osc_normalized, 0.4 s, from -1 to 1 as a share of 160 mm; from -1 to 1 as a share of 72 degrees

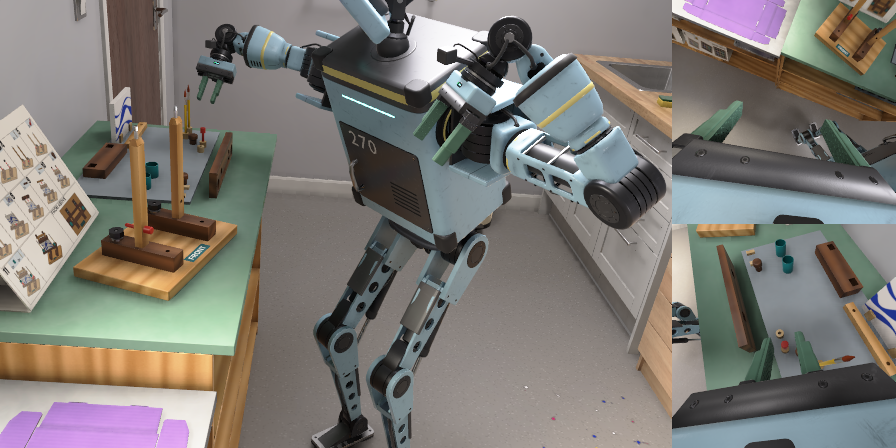R 147 -712 160, 59 38 -71, 65 -74 14, 31. L 309 321 385, 44 -26 -86, -51 -86 0, 110. Base. Camera 1147 1027 765, -60 -66 -45, -77 64 8

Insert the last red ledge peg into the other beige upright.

[0.017, 0.003, -0.311, 0.081, 0.045, -0.058, 0.44, 0.000, 0.000, 0.000, 0.000, 0.000, 0.000, -1.00, 0.000, 0.000, 0.000]
